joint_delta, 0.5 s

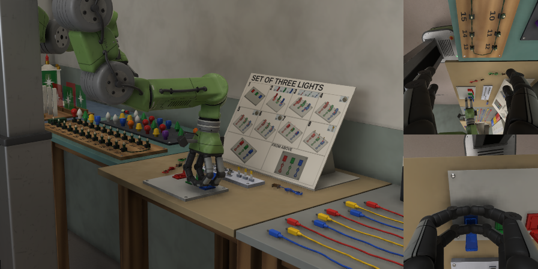R joints 5 -30 36 81 141 116 51, 320 -217 15, -12 1 -99, 9 100 0, 0, tips 18 -6 130, 18 6 130, -18 6 130, -18 -6 129. L joints 25 -31 79 56 134 155 -92, 400 261 201, -6 -37 -93, 99 -14 0, 126, tips 18 74 147, 18 -74 147, -18 -74 147, -18 74 147. Torso joints 836. Base. Camera -715 -1335 489, 66 72 -21, 73 -68 0

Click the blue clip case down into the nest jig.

R502528471468518463518500t500502499i500497499m500497499r500503499 L497506499496498501503500 T499 B500500500
